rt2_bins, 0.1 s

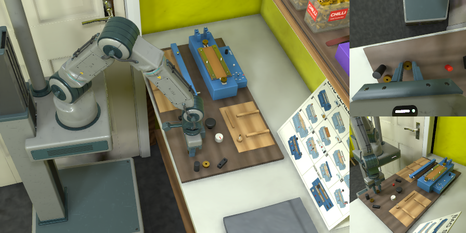R 443 -204 31, 0 1 -100, -1 100 1, 24. Camera 217 -1179 1383, 11 64 -76, 98 -17 0

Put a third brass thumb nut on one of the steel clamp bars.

0 129 132 134 128 128 137 255
